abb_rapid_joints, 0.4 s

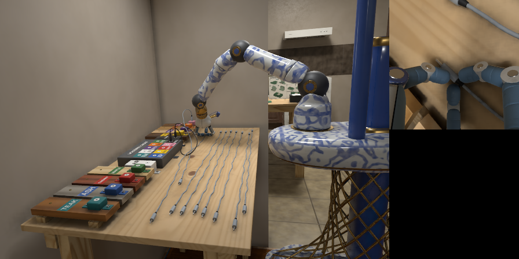R joints 20 57 0 83 -52 39 -71, 569 -318 6, 2 -54 -84, -2 84 -54, 15, tips 0 -15 132, 14 7 133, -14 7 133. Torso joints 580. Base. Camera 244 1155 395, 25 -94 -23, -97 -24 -6
MoveAbsJ [20.1,56.9,0.1,83.1,-52.0,39.3,-70.5], vmax, fine, tool0;
g_MoveTo 14.5;
Set_thumb [0.0,-14.6,132.3];
Set_index [14.1,7.0,132.8];
Set_middle [-13.8,7.0,132.8];
Set_torso [579.9];
Set_base [0.0,0.0,0.0];

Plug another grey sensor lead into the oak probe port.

MoveAbsJ [19.9,57.2,-0.1,83.0,-52.2,39.2,-70.3], vmax, fine, tool0;
g_MoveTo 3.4;
Set_thumb [0.0,-13.6,132.2];
Set_index [6.6,3.8,132.7];
Set_middle [-6.4,3.8,132.7];
Set_base [0.1,-0.1,0.0];
